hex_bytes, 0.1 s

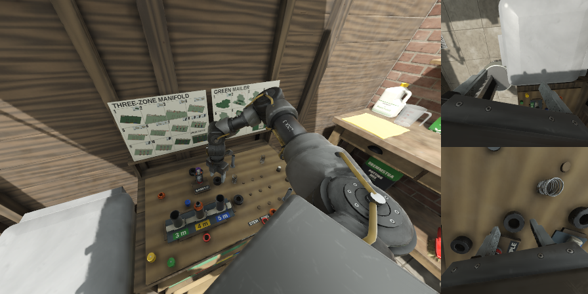R -17 632 511, 0 100 0, 79 0 -61, 64. L -522 346 -21, 0 100 0, -7 0 100, 110. Base. Camera 692, 0 64 77, 100 0 0

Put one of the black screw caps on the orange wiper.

7F980086E8008008006C0800800800800800800000800800800
